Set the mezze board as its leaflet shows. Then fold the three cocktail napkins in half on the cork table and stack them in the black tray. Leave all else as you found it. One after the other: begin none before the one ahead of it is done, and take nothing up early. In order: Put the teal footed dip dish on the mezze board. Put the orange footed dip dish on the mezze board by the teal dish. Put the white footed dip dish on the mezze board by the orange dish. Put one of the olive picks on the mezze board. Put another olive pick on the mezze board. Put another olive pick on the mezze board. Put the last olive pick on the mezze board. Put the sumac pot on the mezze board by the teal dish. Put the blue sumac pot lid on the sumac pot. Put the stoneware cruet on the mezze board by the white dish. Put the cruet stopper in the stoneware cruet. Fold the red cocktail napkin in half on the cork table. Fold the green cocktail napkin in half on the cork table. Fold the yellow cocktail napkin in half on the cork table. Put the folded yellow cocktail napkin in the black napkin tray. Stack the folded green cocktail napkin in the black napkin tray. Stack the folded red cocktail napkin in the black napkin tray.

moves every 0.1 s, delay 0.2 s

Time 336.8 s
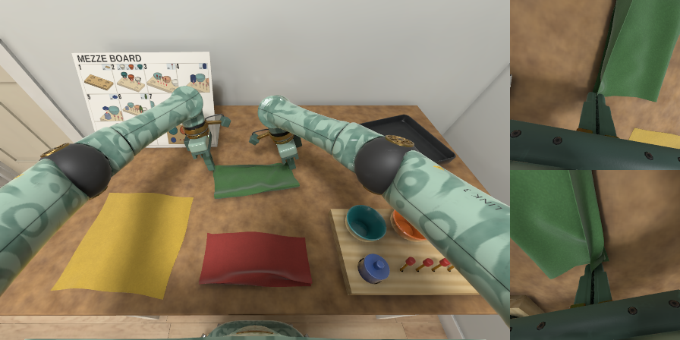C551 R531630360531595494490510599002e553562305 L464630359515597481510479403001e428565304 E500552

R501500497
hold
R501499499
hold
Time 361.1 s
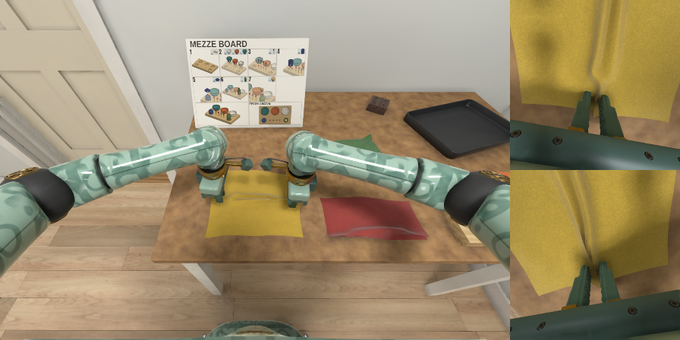C551 R528633330500600500511500599012e591571295 L474633334500600500489500401014e413571297 E500552

L500501499500500500497
R501502499500500500507
L500501500500500500497
R501502500499500500507
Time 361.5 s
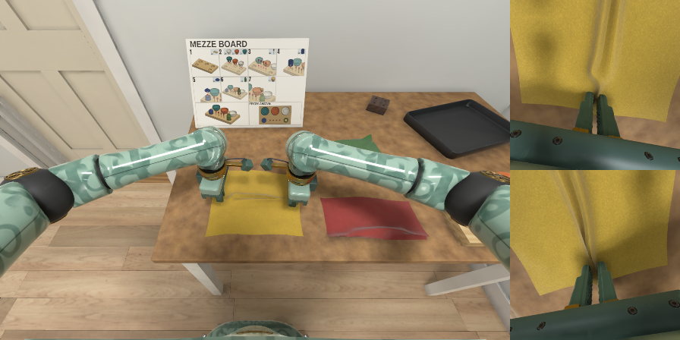C551 R528633330500600500511500599008e591571295 L474633334500600500489500401007e413571297 E500552

hold
R501502500500501499507
hold
R500502499500500500507
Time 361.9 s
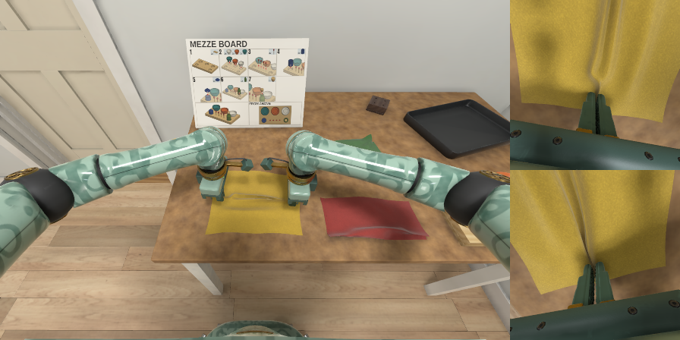C551 R528633330499600500511500599003e591571295 L474633334500600500489500401002e413571297 E500552

hold
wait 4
R501500500500500500506 L499499500500500500497
R501498500 L499497501
R501494500 L500493501500499500500
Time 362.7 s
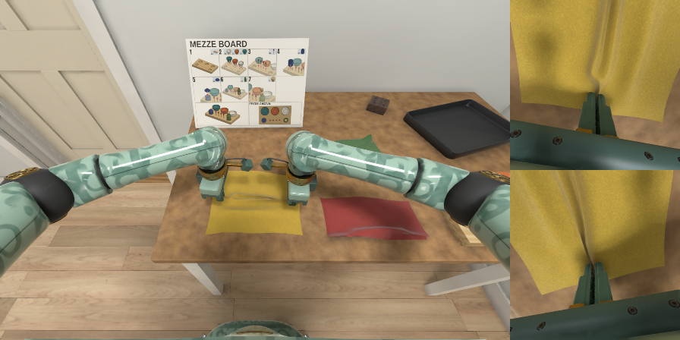C551 R528633330500600500511500599003e591571295 L474633333500600500489500401002e413571297 E500552

R501489501500499500500 L500488501500499500506
R500484501 L500484501500499500500
R500481502 L499482502
R500479503500499499500 L499480503500499500500
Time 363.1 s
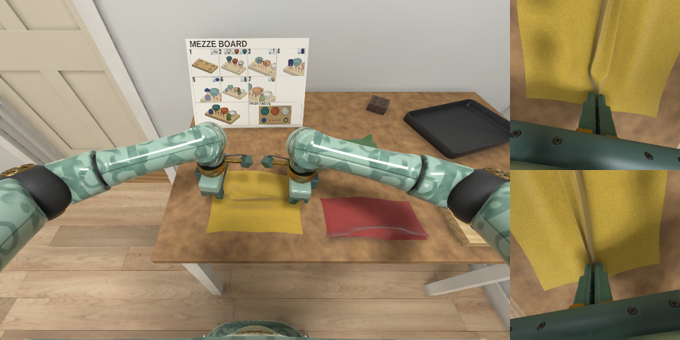C551 R528629330500600500510500599003e592570296 L474630334500600500490500401002e412569297 E500552

R500479505 L500479505500499500500
R500479507499499500500 L500479508
R500481510499499500500 L500480509499499500500
R500481512500499500500 L500481511
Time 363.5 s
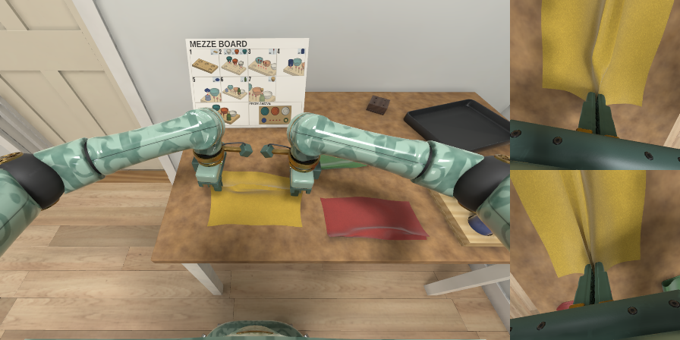C551 R528621332500600500509500600003e592565298 L474621336500600500491500400002e411565299 E500552

R500482513 L500483513
R500483514 L500483514
R500483515 L500483515501499500500
R500484515500499500500 L500483515
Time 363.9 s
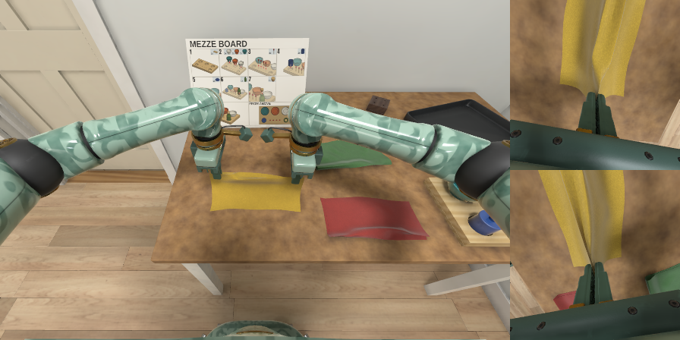C551 R528613337500600500508500600003e591560300 L474614341500600499492499400002e413560302 E500552

R500484515 L500484514
R500484514 L500484514
R500484513 L500485513
R500487510 L500487510
